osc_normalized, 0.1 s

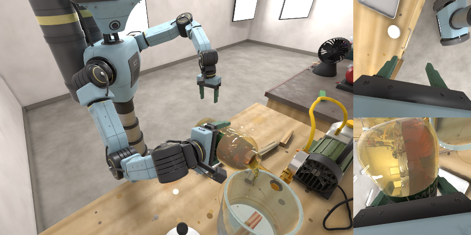R 496 -409 260, 64 71 -31, -6 -36 -93, 96. L 470 9 154, 8 -5 -100, -82 57 -9, 72. Camera 422 -802 636, -12 79 -60, 99 13 -4

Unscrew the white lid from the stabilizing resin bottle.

[-0.002, 0.004, 0.002, 0.017, 0.011, 0.001, -0.56, -0.015, 0.025, 0.019, 0.000, 0.000, 0.000, -0.31]
